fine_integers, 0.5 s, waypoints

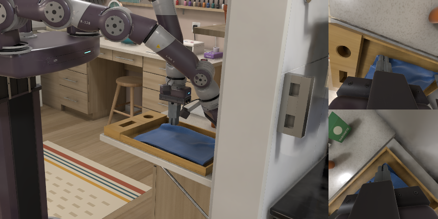R 665 47 862, 32 26 -91, 63 -77 0, 3. L 470 104 864, 0 -1 -100, 99 -13 0, 3. Base. Camera 897 -1008 1311, -36 87 -32, 92 40 4
66454,4693,86228,-27709,-9871,-5933,322,47044,10438,86413,23576,20720,-95,278,0,0,0

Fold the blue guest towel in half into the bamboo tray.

66775,5788,85768,-27606,-9861,-6133,121,47368,11484,85942,23567,20763,-25,42,0,-21,1
